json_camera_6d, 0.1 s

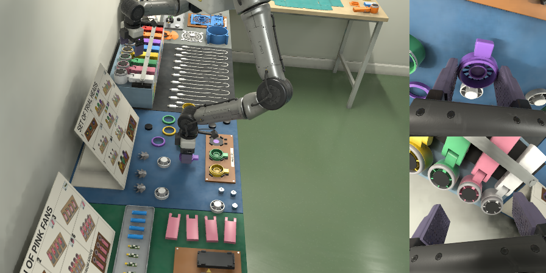R -313 -385 1881, -14 72 68, 66 58 -48, 94. L -69 69 1677, -9 76 64, 1 64 -77, 56. Base. Camera 1182, 9 -76 -64
{"right": {"position": [-0.313, -0.385, 1.881], "rotation": [0.737, -0.381, 0.558, 0.661, 0.575, -0.481], "gripper": 0.094}, "left": {"position": [-0.069, 0.069, 1.677], "rotation": [0.996, 0.062, 0.064, 0.009, 0.643, -0.766], "gripper": 0.056}, "base": [0.000, 0.000, 0.000]}

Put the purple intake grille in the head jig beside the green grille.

{"right": {"position": [-0.313, -0.385, 1.881], "rotation": [0.737, -0.382, 0.557, 0.661, 0.576, -0.481], "gripper": 0.094}, "left": {"position": [-0.041, 0.037, 1.690], "rotation": [0.996, 0.061, 0.064, 0.010, 0.644, -0.765], "gripper": 0.046}, "base": [0.000, 0.000, 0.000]}
